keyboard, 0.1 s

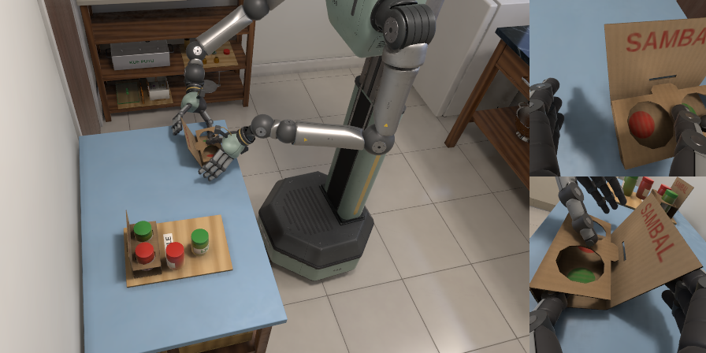R -145 1167 1202, 7 41 -91, -89 -39 -25, 107, tips 0 -63 145, 23 61 146, 0 62 146, -23 62 146. L -83 1157 1073, -73 68 0, -2 -2 100, 126, tips 0 75 145, 23 -74 147, 0 -74 147, -23 -74 147. Base. Camera 2007, 7 75 65, 100 -9 0

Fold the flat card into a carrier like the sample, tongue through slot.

R> z9 L> a1 r1
